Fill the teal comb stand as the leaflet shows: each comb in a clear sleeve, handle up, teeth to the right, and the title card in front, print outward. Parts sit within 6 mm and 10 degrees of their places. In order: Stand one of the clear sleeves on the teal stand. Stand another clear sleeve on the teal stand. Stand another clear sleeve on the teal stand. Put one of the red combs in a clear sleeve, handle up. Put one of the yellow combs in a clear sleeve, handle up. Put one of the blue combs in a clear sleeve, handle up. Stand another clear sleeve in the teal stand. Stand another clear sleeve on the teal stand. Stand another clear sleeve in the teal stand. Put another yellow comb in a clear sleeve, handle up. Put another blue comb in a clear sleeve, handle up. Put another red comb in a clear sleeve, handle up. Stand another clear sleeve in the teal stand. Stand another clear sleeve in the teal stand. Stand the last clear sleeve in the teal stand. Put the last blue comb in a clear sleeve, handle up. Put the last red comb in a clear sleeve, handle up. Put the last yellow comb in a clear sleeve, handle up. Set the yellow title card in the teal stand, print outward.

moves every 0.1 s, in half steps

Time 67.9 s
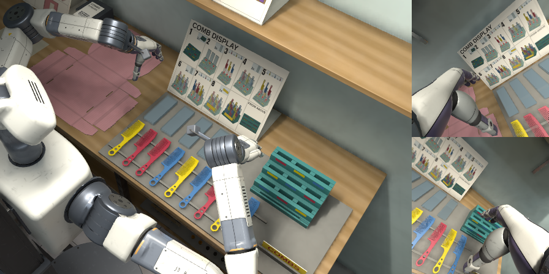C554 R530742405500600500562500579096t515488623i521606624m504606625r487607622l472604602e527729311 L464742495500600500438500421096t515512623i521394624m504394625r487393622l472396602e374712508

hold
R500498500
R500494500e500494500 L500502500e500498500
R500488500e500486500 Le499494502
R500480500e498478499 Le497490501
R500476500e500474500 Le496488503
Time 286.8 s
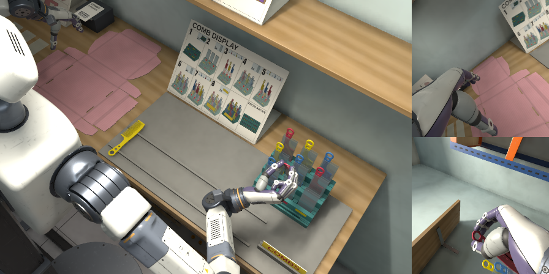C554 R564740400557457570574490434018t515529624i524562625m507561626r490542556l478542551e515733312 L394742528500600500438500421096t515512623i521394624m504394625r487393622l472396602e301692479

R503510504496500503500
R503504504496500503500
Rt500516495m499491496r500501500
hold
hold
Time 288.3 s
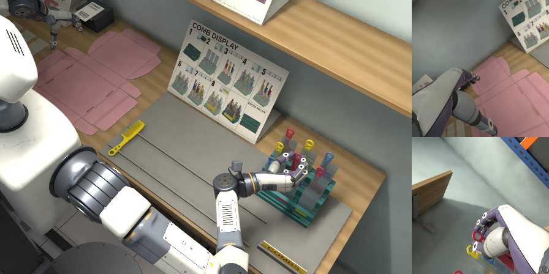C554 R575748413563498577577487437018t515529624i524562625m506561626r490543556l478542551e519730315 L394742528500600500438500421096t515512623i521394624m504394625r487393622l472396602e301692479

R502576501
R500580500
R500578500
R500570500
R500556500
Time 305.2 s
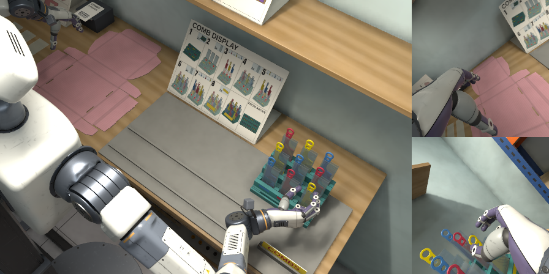C554 R583768395560504580578479442036t515521624i524573626m506572625r490540562l479539557e516730310 L394742528500600500438500421096t515512623i521394624m504394625r487393622l472396602e301692479

R471478444447466494500r500500502
R467482430436460493500r500500502l500500502
R467492423429456493500r500500502
R468506421424454493500r500500502l500500502
R471518423422452492500
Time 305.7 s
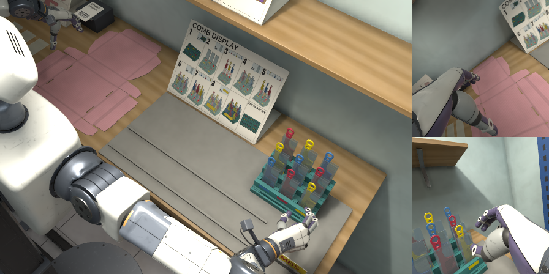C554 R574768377533549581588454492036t515521624i524573626m506572625r490540565l479539559e523690305 L394742528500600500438500421096t515512623i521394624m504394625r487393622l472396602e301692479

R476532430424454493500
R481542435424454493500
R487556445424454493500
R489566458425454491500
R495568475431458492500
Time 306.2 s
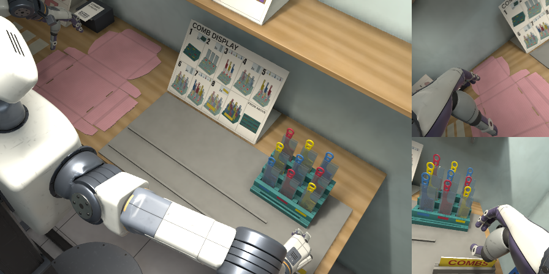C554 R569782363512589544576463554036t515521624i524572626m506572625r490540566l479539560e525673312 L394742528500600500438500421096t515512623i521394624m504394625r487393622l472396602e301692479

R500564487439464494500
R504554497452472497500
R503542504465478497500
R502528505477486497500
R503518504486492497500
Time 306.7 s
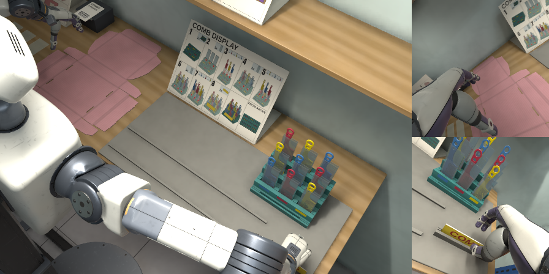C554 R570793361510599514562483577036t515521624i524572626m506572625r490540566l479539560e526676313 L394742528500600500438500421096t515512623i521394624m504394625r487393622l472396602e301692479

R501510503494496499500
hold
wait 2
R500502500t500505500i500494500m501496500
R500504500
R500506500i500494499m500496500
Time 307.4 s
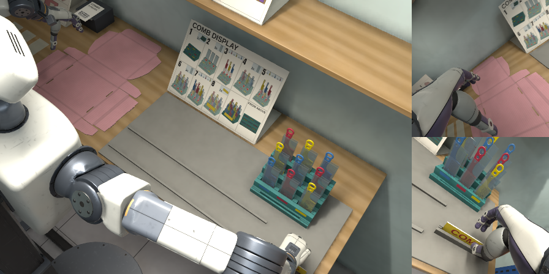C554 R570795361510599513561484578029t515525624i524568626m507569625r490540566l479539560e526678312 L394742528500600500438500421096t515512623i521394624m504394625r487393622l472396602e301692479

R500506500t500504500i500494499m500496500
R500506500t500504500i500495500m500496500
R500506500t500504500m500496500
R501510498t500504500i500496500m500496500
R501516498t500504500i500495500m500496500
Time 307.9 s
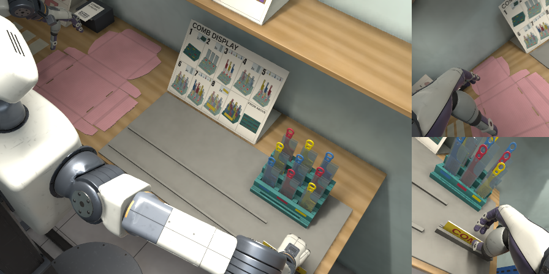C554 R570796361510599513561484578017t515530624i524561625m506563625r490540566l479539560e526680311 L394742528500600500438500421096t515512623i521394624m504394625r487393622l472396602e301692479

R500518500t500504500i500495500m500496500
R500516500t500504500i500495500m500496500
R500510500t500504500i500495500m500495500
Rt500504500i500495500m500495500
Rt500504500i500495500m500495500
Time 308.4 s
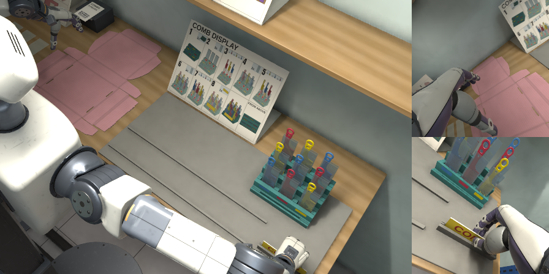C554 R570799361510599513561484578004t515537624i524553626m506556625r490540566l479539560e525684309 L394742528500600500438500421096t515512623i521394624m504394625r487393622l472396602e301692479

Rt500504500m500495500
Rt500501500i499498499m500498500
Rt500504498i499496498m500500499l500500499
R500500500t501509497i498495498m500498498r500500497l500500498
R500496500t501512496i498494498m499497498l501500497
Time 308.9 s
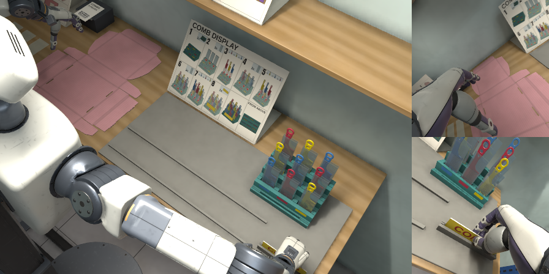C554 R570799361510599513561484578000t515538624i524552626m506553624r490540565l479539559e525684309 L394742528500600500438500421096t515512623i521394624m504394625r487393622l472396602e301692479

R500474500r500500497
R498452504497500501500i498492497m499496498r500500497l501501497
R491446516491496504500m500496498r500500497e510428544
R482452529483490511500r500500497l500500498
R477454551477482517500r500500497l500500498
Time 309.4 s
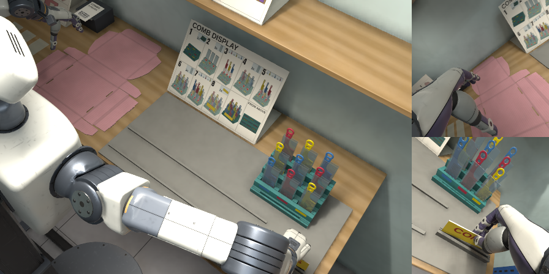C554 R568790363506600508559490580000t514539624i524551626m506553624r490540560l479540555e527671316 L394742528500600500438500421096t515512623i521394624m504394625r487393622l472396602e301692479

R479452568474480518500
R489456592477482513500r500501498l500501498
R497466607485486506500e519460599
R502482597498492499500e515494556
R504496568507498495500i499494497r499501499l500501499e512502545
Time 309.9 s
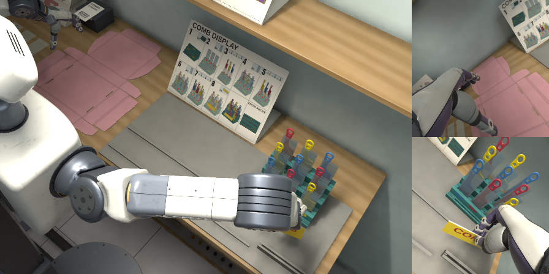C554 R565781384498600493548507587000t514539624i524551626m506553624r491541557l479540552e530661334 L394742528500600500438500421096t515512623i521394624m504394625r487393622l472396602e301692479

R507508549515504490500e514502562
R512516550522506485500e518506589
R513526552527510480500i498495498r500501499e520526577
R514532551528512477500
R512534541526512478500
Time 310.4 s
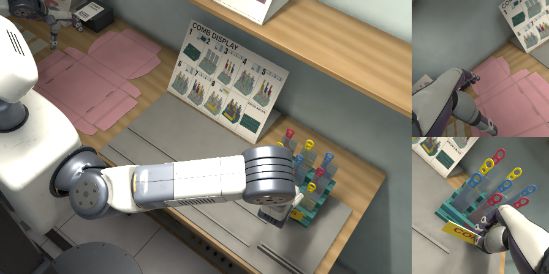C554 R568785398511599511553485584000t515539624i524551625m506553624r490542556l478541551e534665350 L394742528500600500438500421096t515512623i521394624m504394625r487393622l472396602e301692479

R510532528524512481500
R506526519519508485500
R504518514513506489500e509540484
R501510510e505528471
Re502516476
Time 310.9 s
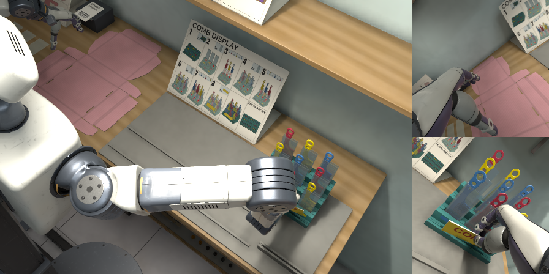C554 R570791403523595522555468577000t515539624i524551625m506553624r490542556l478541551e537676350 L394742528500600500438500421096t515512623i521394624m504394625r487393622l472396602e301692479

R500500500
hold
hold
hold
R500500500502502501500e500510475
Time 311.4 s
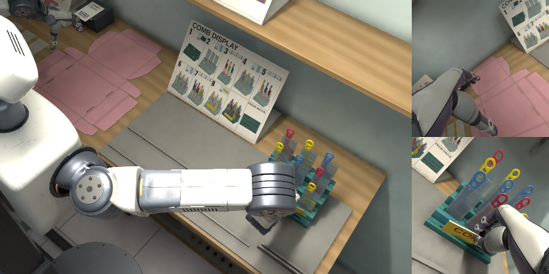C554 R570791403523595523555468577000t515539624i524551625m506553624r490542556l478541551e537677349 L394742528500600500438500421096t515512623i521394624m504394625r487393622l472396602e301692479

R502500501502504501500e498516453
Re498516458
R502498501500502500500
R501498503
hold
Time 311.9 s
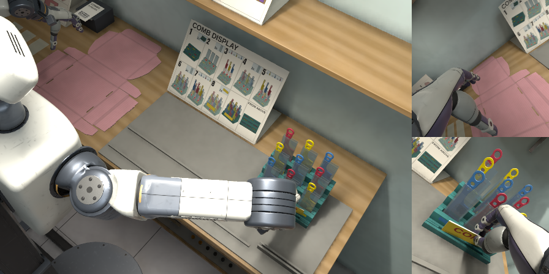C554 R571791403524594523557468575000t515539624i524551625m506553624r490542556l478541551e537679342 L394742528500600500438500421096t515512623i521394624m504394625r487393622l472396602e301692479

hold
hold
hold
hold
Re499504490 L500506500
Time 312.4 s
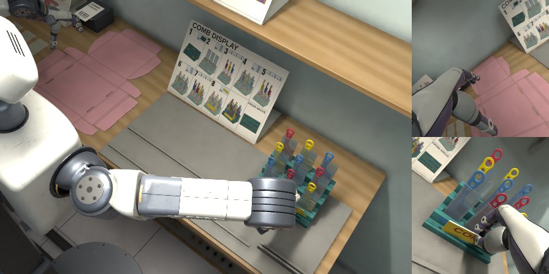C554 R571791403524594523557468575000t515539624i524551625m506553624r490542556l478541551e537679342 L394742528500600500438500421096t515512623i521394624m504394625r487393622l472396602e301692479

R500498500e497504489 L500514500e500512500
Re495504488 L500522500e500520500
Rt502510496m500495497r500501500e494504490 L500526500e500528500
Re493506487 L500532500e500534500
Re491506488 L500536500e500538500
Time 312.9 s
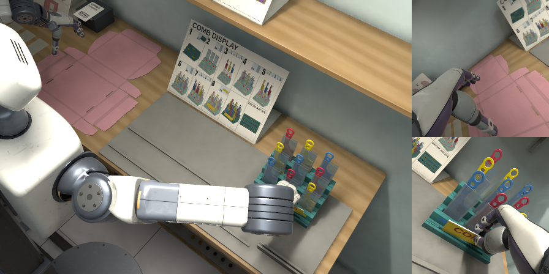C554 R571791403524594523557468575000t515539624i524551625m507553624r490543556l478541551e536680340 L394749528500600500438500421096t515512623i521394624m504394625r487393622l472396602e301697479

Re489506487 L500540500e500542500
Re488506489 L500542500e500544500
Re488506489 L500546500e500546500
Re487506491 L500546500e500546500
Re486506492 L500546500e500546500
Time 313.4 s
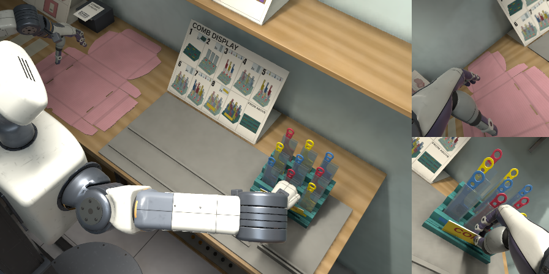C554 R571791403524594523557467575000t515539624i524551625m507553624r490543556l478541551e533682337 L394759528500600500438500421096t515512623i521394624m504394625r487393622l472396602e301708479

Re485506494 L500544500e500546500
Re485506494 L500540500e500544500
Re485508494 L500538500e500538500
R500500500e487506495 L500532500e500532500
R500502500e490506497 L500526500e500526500
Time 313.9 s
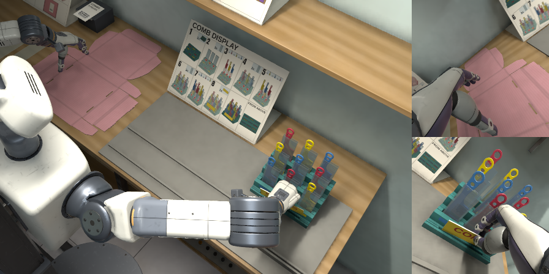C554 R571791403524594523557468575000t515539624i524551625m507553624r490543556l478541551e529683335 L394769528500600500438500421096t515512623i521394624m504394625r487393622l472396602e301718479

Re492506498 L500520500e500520500
L500514500e500512500
hold
hold
hold
R502504501500504500500
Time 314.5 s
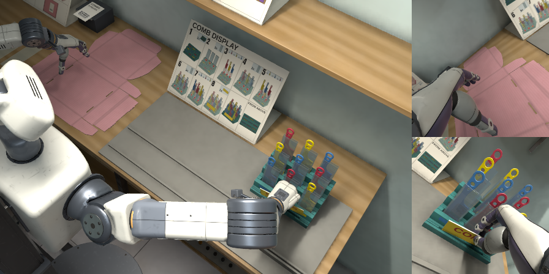C554 R571791403524594523557468575000t515539624i524551625m507553624r490543556l478541551e528684335 L394771528500600500438500421096t515512623i521394624m504394625r487393622l472396602e301721479

R503508504501508503500
R503510506500512504500
R505510507500512504500
R505510507500510504500
R503512504499506502500
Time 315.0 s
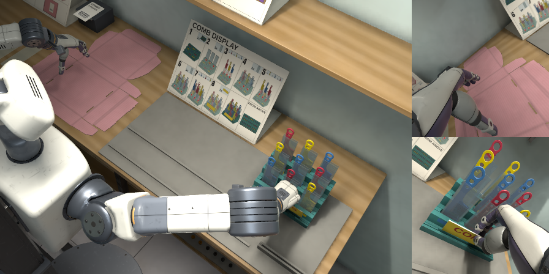C554 R572793405522595521565470570000t515539624i524551625m507553624r490543556l478541551e529684340 L394771528500600500438500421096t515512623i521394624m504394625r487393622l472396602e301721479

R499512502
R497512501
R496510503
R495508502
R495506502
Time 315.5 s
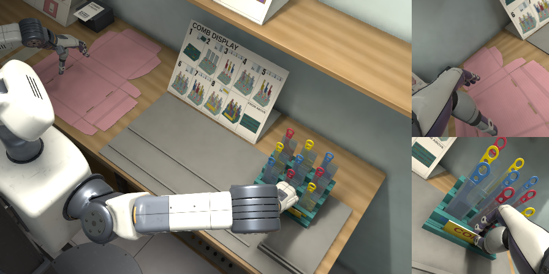C554 R571796405523595520565470570000t515539624i524551625m507553624r490543556l478541551e530685343 L394771528500600500438500421096t515512623i521394624m504394625r487393622l472396602e301721479

hold
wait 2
R500502500501500503500
R500504500504500505500
R502506501505498507500
R503508499
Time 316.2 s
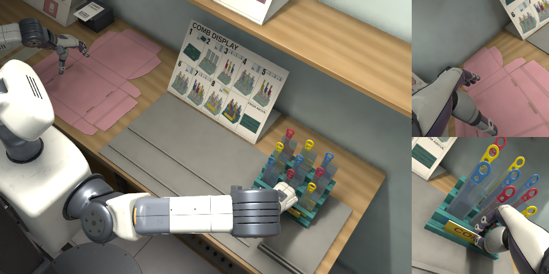C554 R570797405520595522565470569000t515539624i524551625m507553624r490543556l478541551e531687340 L394771528500600500438500421096t515512623i521394624m504394625r487393622l472396602e301721479

R505506498503498504500t503510497i499495499m499495498
R504508497503500504500
R503508499511500497500
R501508498521500486500
R499510497524500481500
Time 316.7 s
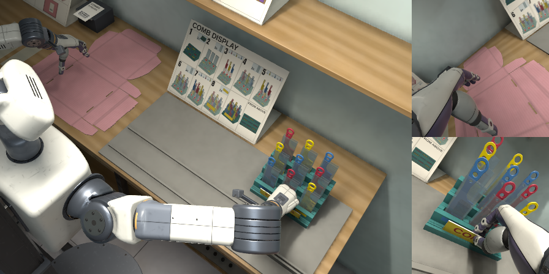C554 R571798406521593529564464568000t515539624i524551626m506553624r490543556l478541551e532693334 L394771528500600500438500421096t515512623i521394624m504394625r487393622l472396602e301721479

R499514497521500482500
R498516499517500486500
R500498500495500504500
Ri498494497
R502494501
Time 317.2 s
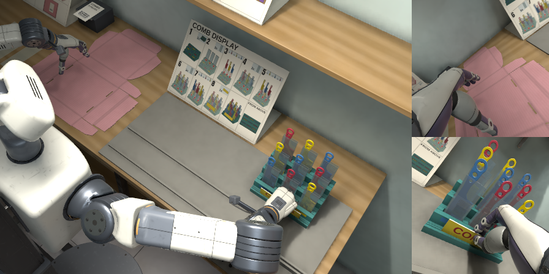C554 R572798406526590535562457565000t516540624i525552626m506554625r490543556l478541551e532698330 L394771528500600500438500421096t515512623i521394624m504394625r487393622l472396602e301721479

hold
hold
hold
Rt501508497m499493496
R498504499
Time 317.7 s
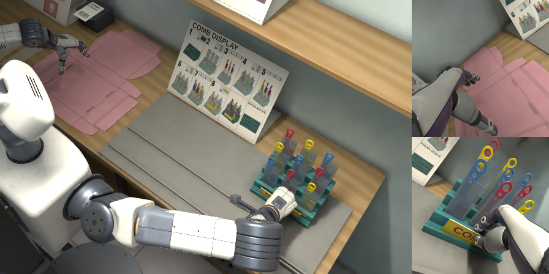C554 R571799406526590534563457565000t516540624i525552626m506554625r490543556l478541551e532698330 L394771528500600500438500421096t515512623i521394624m504394625r487393622l472396602e301721479

hold
hold
R501504498
hold
hold
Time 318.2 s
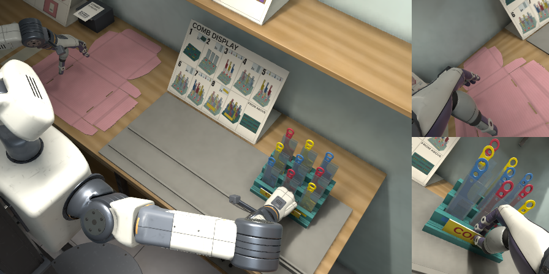C554 R571799406526590534562457565000t515540623i525552626m506554625r490543556l478541551e532698330 L394771528500600500438500421096t515512623i521394624m504394625r487393622l472396602e301721479

R501500498
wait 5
Rt500505499i498496499m500495498
R499502497t500501500i500499500m500499500
Rt500498500i500502500m500502500
R499500497t500496500i501505500m500504500
R499492497t500495500i500505500m500504499
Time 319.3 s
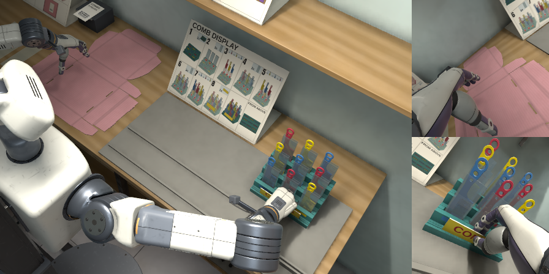C554 R571799405526590534563458565004t515537624i525556626m506557625r490543556l478541551e532698330 L394771528500600500438500421096t515512623i521394624m504394625r487393622l472396602e301721479

R496482495t500498500i500502500
R489464487
R480452478i500501499
R472440467t500499500i499503499r500498503l500499501
R465436456m500501501r500497504l500498505
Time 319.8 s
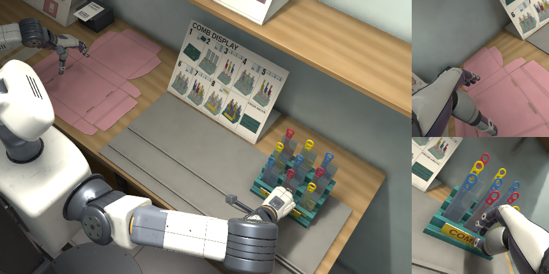C554 R567789400526590534562457565009t515536624i525559625m506559624r490542558l478541552e527689326 L394771528500600500438500421096t515512623i521394624m504394625r487393622l472396602e301721479

R460432449t500498501r500498507
R458432448
R458432448r500500504l501500502
R460436451t500499500
R467448460r500500502l500500502
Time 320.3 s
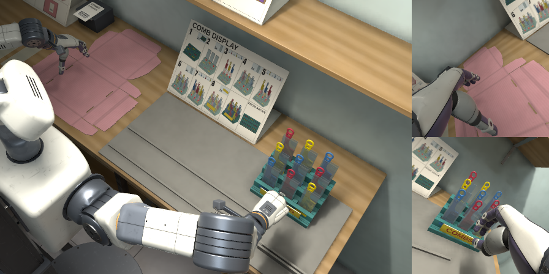C554 R557772388526590534562457565012t515534624i524560625m506560625r490540565l479539557e513670320 L394771528500600500438500421096t515512623i521394624m504394625r487393622l472396602e301721479

R477464472l500500502e458458493
R488482484
hold
hold
R502500501l500500501
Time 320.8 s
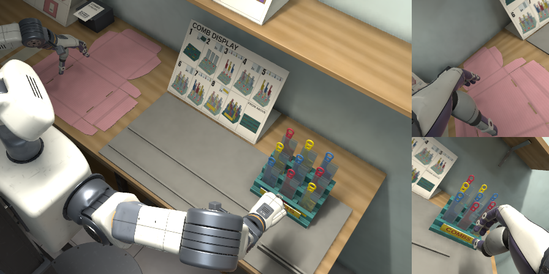C554 R555769385526590534563457565012t515533624i524560625m506560625r490540566l478539559e508665319 L394771528500600500438500421096t515512623i521394624m504394625r487393622l472396602e301721479

hold
hold
hold
R500500500
hold
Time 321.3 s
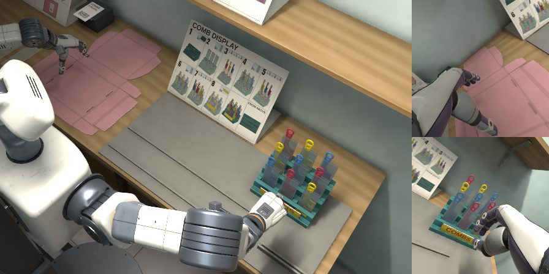C554 R555769385526590534563457565012t515533624i524560625m506560625r490540566l478539560e508665319 L394771528500600500438500421096t515512623i521394624m504394625r487393622l472396602e301721479

hold
hold
hold
hold
hold
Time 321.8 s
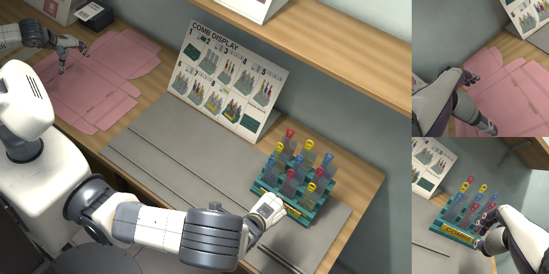C554 R555769385526590534563457565012t515533624i524560625m506560625r490540566l478539560e508665319 L394771528500600500438500421096t515512623i521394624m504394625r487393622l472396602e301721479

done
